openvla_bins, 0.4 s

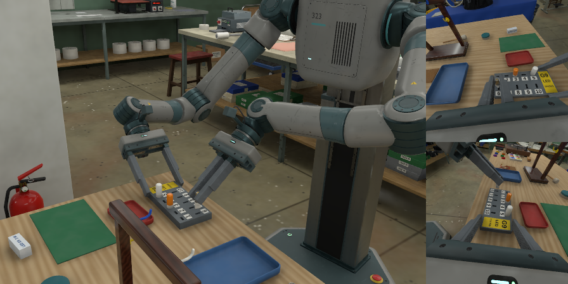R -132 118 1130, 44 80 -41, -84 20 -51, 87. L -37 126 999, -63 75 -20, -61 -32 72, 14. Camera 573, 2 -92 -39

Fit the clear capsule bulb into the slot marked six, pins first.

128 128 128 128 128 128 154 128 130 128 129 118 124 19
